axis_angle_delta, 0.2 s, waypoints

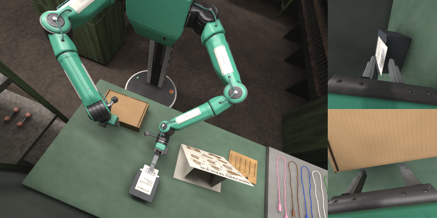R 656 -15 75, -13 -2 -99, -7 100 -1, 79. L 782 287 79, 98 1 -21, -21 0 -98, 30. Base. Camera 857 250 864, -46 -3 -89, -36 92 15

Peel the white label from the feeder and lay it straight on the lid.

right position: 0.0 0.0 0.0
left position: 0.0 0.1 0.1; rotation: -0.02 -0.64 0.77 0.1; gripper: 0.0
base: 0.0 0.0 0.0
